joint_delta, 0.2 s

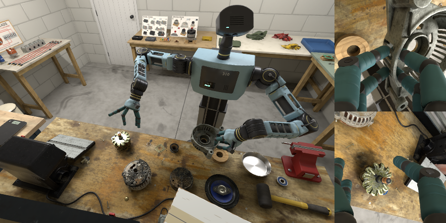R joints 95 105 -101 133 51 -52 86, 465 -414 225, 70 -12 -70, 47 -67 58, 67, tips 18 -71 129, 19 12 134, -19 93 114, -19 -70 129. L joints 50 48 -49 116 -87 86 -38, 398 86 197, -12 -52 -85, -7 -85 53, 0, tips 18 8 131, 19 -8 129, -19 -8 130, -19 8 131. Torso joints 825. Base. Camera 932 42 885, -66 -29 -69, -38 93 -3

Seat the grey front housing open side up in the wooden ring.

R495463517444536400539501i500500500m500500500r500500500 L492534481579444500569500t501478487i499528483m499532479r499464473 B500500500
